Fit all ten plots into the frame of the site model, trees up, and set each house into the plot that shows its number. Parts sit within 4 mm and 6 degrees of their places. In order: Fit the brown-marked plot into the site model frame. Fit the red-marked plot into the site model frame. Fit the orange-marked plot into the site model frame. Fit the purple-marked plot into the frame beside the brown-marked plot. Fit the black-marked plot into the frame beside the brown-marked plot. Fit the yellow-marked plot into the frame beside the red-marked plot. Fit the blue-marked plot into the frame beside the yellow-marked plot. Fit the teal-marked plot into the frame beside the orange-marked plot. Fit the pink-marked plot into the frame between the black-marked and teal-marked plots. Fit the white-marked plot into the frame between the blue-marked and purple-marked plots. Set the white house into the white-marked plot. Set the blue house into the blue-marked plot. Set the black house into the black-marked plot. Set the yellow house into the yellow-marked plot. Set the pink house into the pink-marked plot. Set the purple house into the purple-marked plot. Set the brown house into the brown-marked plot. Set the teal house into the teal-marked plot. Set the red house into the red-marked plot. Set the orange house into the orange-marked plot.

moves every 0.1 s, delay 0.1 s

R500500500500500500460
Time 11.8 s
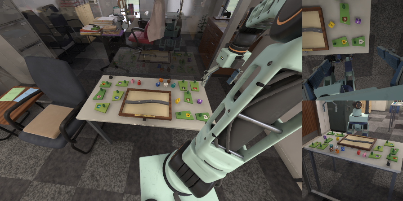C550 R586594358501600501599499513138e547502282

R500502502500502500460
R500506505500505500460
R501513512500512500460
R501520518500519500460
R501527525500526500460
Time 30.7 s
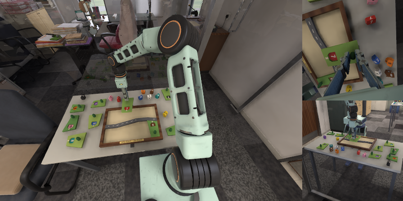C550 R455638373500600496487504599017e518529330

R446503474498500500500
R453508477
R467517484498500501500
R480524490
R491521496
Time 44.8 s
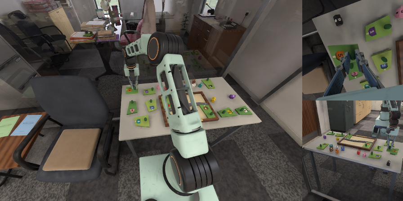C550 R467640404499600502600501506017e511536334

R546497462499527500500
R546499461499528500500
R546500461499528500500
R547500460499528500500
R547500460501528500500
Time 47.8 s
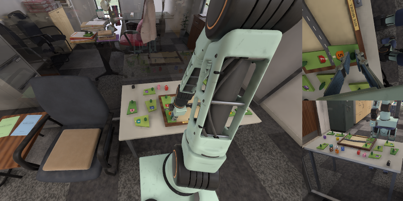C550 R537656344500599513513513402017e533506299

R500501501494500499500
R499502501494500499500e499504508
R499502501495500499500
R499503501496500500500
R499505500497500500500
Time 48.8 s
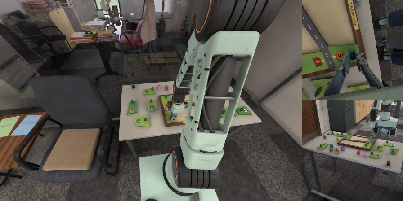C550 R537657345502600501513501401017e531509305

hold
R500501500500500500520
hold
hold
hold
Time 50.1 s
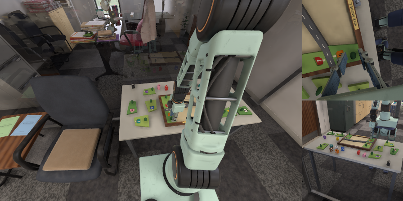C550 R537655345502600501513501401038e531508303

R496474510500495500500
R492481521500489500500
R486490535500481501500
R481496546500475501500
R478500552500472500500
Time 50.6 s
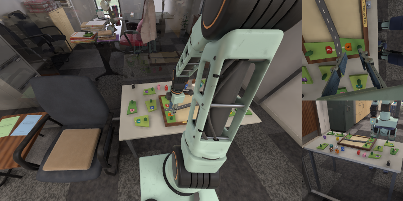C550 R533644354501600502529502404038e531505298

R477502554500471500500
R477503554500470501500
R477503554501470501500
R477503555501471501500
R476502555501470501500
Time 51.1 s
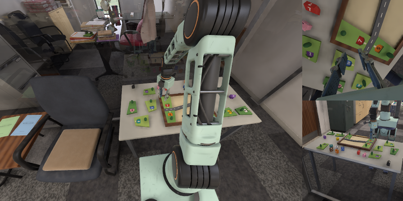C550 R522644380500600501572501431038e530517317

R477502555501470500500
R477502554501471500500
R477503553501472501500
R479502550502473501500
R483501541502478500500
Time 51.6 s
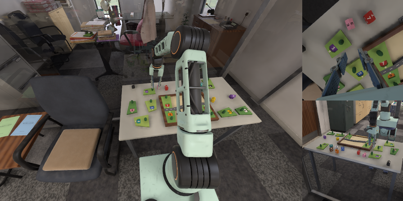C550 R507645413499600500599501485038e528537337

R486501532501483500500
R491501522501488500500
R494500514502493500500
hold
hold
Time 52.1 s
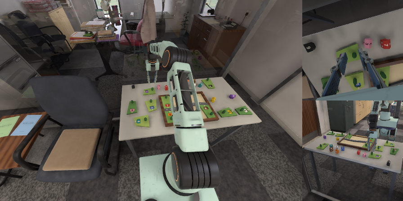C550 R501646428499600501599500515038e523554346

R500500501500500501500
hold
R500500500500500500500
R500500499
R501503495
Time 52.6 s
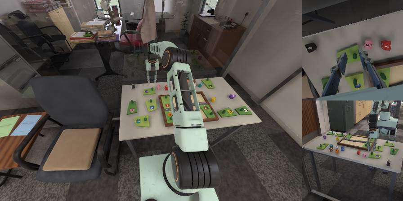C550 R500646429499600501599501515038e523554346

R502508490
R503516485
R503523483
R502525488
R500521496500500499500e503506502
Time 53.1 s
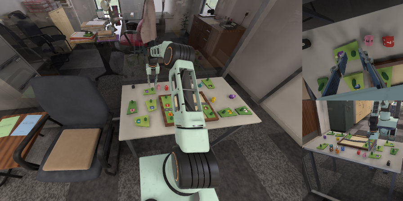C550 R501653423499600501599501515038e525550344

R500516499
R500510500
R500504500
hold
R500500500
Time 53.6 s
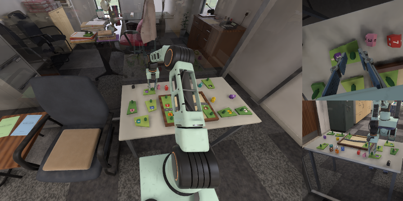C550 R502660422500600501599500515038e525553345

hold
R500500500500500500472
hold
hold
hold
hold
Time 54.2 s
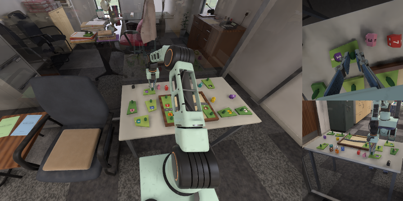C550 R502660422500600501599500515018e525553345

hold
R500499500
R500494500
R500487500
R500474500
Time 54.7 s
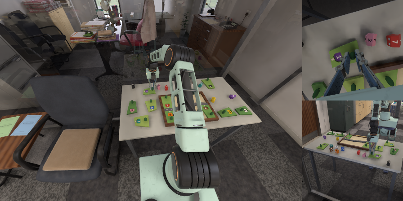C550 R501659422500600501599500515017e525552345

R502464500500499500500
R510460499500496500500
R521463497500491501500
R538474493499483501500
R551486491499477500500
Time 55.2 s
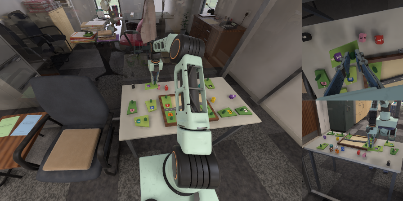C550 R508640421499600502597500526017e529542340

R557495491499474500500
R559498490500473500500
R559500490500473500500
R559500490499473500500
R559500490498473500500
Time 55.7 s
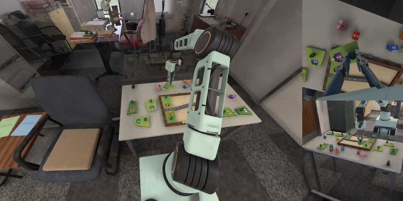C550 R540638415499600501573500569017e548536334

R560500490497473500500
R560500489497473500500
R559500490497473500500e532513494
R559500490497473500500
R559501490497473501500
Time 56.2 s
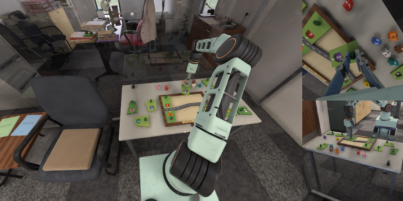C550 R573638410500600495529505596017e566540330

R556504490497474501500
R550509491497477501500
R535518494497483500500
R520524496498490500500
R508522498499496499500
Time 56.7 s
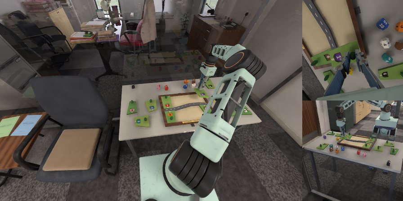C550 R599644405501599489489511599017e577551330

R502514500
R500506501
R500501500
hold
hold
R499507500500499501500
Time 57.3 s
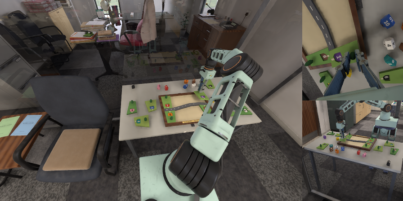C550 R600649405502599489487511599017e579555331

R498513500500499502500
R499514500
R500510500
R500506500
R500504501
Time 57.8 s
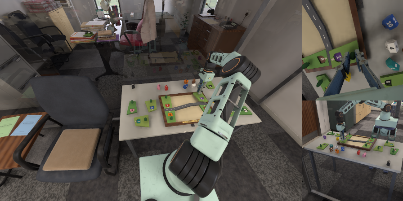C550 R600654405500599489486511598017e579558331

R501502502
R501501503
R500501502502500500500
R500501500505500500500
R500500500507500501500
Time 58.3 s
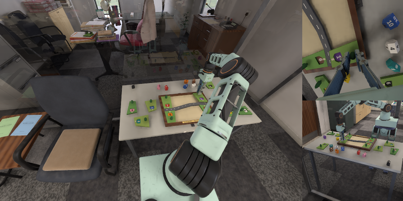C550 R600656405500599489486511599017e579559332

R501500500507500501500
R501501500505500501500
R500502500504500501500
R501503500
R501503500
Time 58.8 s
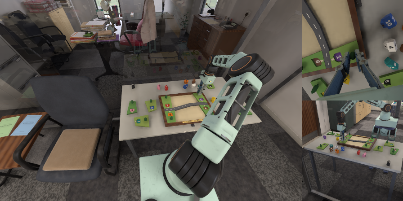C550 R601657404499600499486500599017e583553326

hold
R500502500
hold
hold
hold
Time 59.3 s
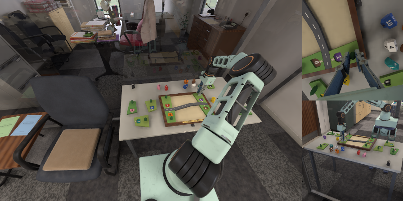C550 R601657404499600500486500599017e584553326

R501501500500500500520
hold
R500501500
hold
hold
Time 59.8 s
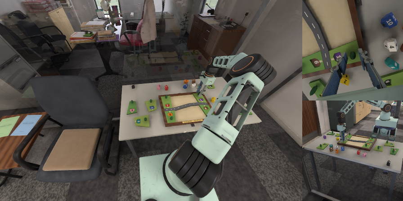C550 R601658404499600500486500599038e584553326

hold
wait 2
R500495500
R500488500
R500478500
R498472501500500499500
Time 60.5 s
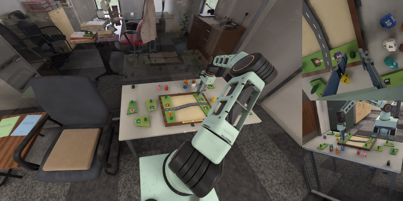C550 R601655404499600500486499599038e583552325

R488475501
R475483501499499499500
R465494501
R461502502500499500500e489491502
R470504502
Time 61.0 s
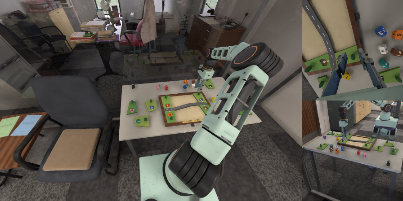C550 R591645405501600500486500599038e578543324

R483503501
R492501500
hold
hold
hold
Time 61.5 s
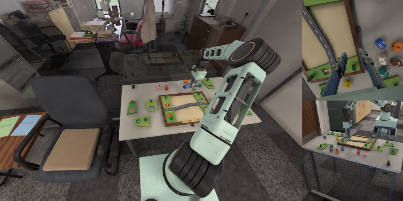C550 R582646405500600500485500599038e575542325

hold
B500498500
B500495500
B501492500
B501489500
B502486500
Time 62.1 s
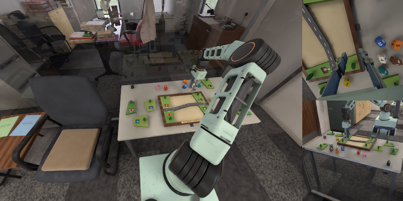C550 R582646405500600500485500599038e575542324

B502484500
B502481500
B502478500
B502475500
B502473500
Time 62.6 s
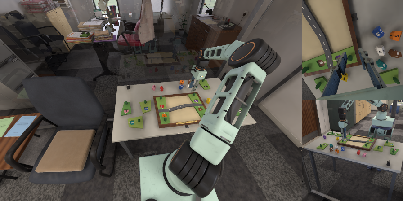C550 R582646405500600500485500599038e576542325

B503471500
B503469500
B503467499
B504465499
B504464500
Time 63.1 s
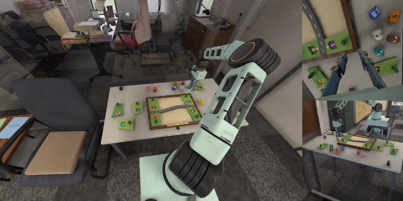C550 R582646405500600500485500599038e574542324

B504463500
R500500500 B503463500
B504462500
B504461500
B504461500
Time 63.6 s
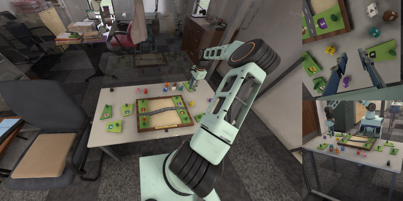C550 R582646405500600500485500599038e573542324

B504462500
B504462500
B503462500
B503464500
B503465499
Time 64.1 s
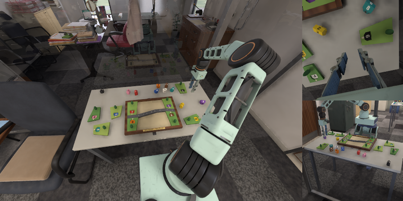C550 R582646405500600500485500599038e573542324

B504467499
B504468500
B503470500
B502472500
B502474500
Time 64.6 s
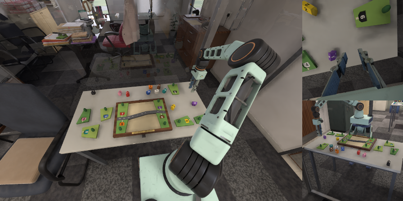C550 R582646405500600500485500599038e574542324

B502477500
B502480500
B502482500
B502485500
B501488500
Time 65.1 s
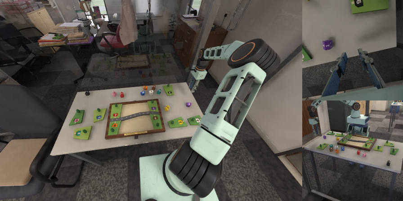C550 R582646405500600500485500599038e575542324

B501491500
B501494500
hold
hold
hold
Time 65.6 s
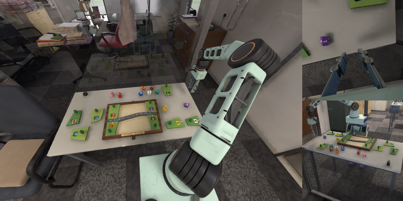C550 R582646405500600500485500599038e576542325

hold
R495500503
R489500506
R478500511
R468500515
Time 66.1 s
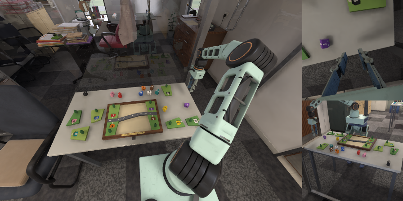C550 R578646407500600500485500599038e574542326

R456500520
R449501524
R446500526500501500500
R446500526
R448500525
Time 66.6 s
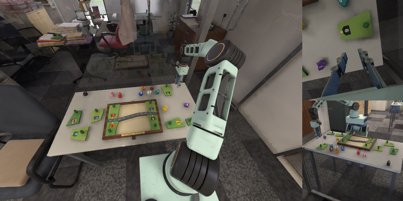C550 R552646419500600500486500599038e562546336

R451500523
R459500519
R469501515
R479500511
R487500506
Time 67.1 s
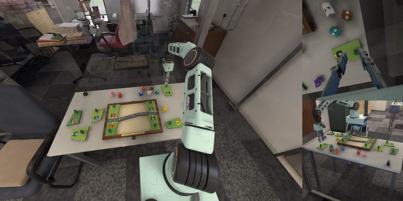C550 R531646429500600500486500599038e545556345

R495500503
R499500501
hold
R500500500500501500500
hold
R500500500500500500500
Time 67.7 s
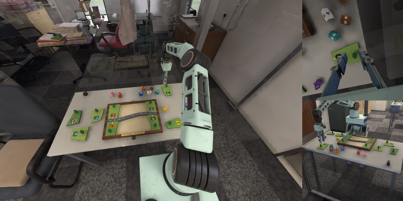C550 R527646431500600500487500599038e543558346

R501501500
R505503500
R509508501
R514516502
R515523502500499500500
